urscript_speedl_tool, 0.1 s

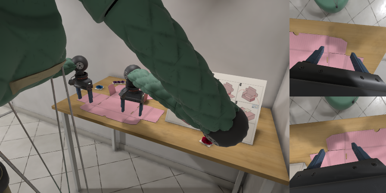R -54 505 848, -4 100 2, -95 -5 30, 85. L -332 506 981, 4 100 -1, -83 4 55, 85. Base. Camera 562, 1 44 90, 100 -3 0

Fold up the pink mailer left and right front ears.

speedl(in_tool([0.000, 0.000, 0.000, 0.00, 0.00, 0.00]), a=5) # right
rq_move(57) # right
speedl(in_tool([-0.005, 0.003, 0.003, -0.02, 0.04, 0.02]), a=5) # left
rq_move(59) # left
set_base([0.000, 0.000, 0.00])
